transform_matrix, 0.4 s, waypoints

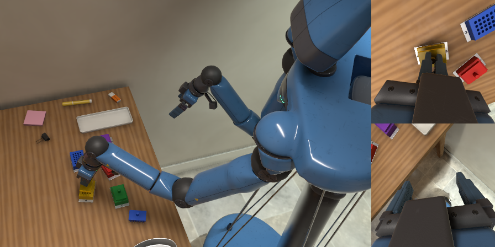R 469 -189 168, 50 0 -87, 0 -100 0, 94. L 673 199 70, 26 0 -97, -3 -100 -1, 10. Camera 119 1047 1497, 16 -65 -74, -94 -32 7
right matrix: 0.867 0.002 0.499 0.469 0.000 -1.000 0.004 -0.189 0.499 -0.004 -0.867 0.168; gripper: 0.094
left matrix: 0.965 -0.031 0.260 0.673 -0.032 -0.999 0.001 0.199 0.260 -0.009 -0.966 0.070; gripper: 0.010

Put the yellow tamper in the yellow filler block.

right matrix: 0.866 0.001 0.499 0.468 -0.001 -1.000 0.004 -0.189 0.499 -0.004 -0.866 0.169
left matrix: 0.964 -0.044 0.261 0.672 -0.044 -0.999 -0.004 0.198 0.261 -0.007 -0.965 0.062; gripper: 0.000
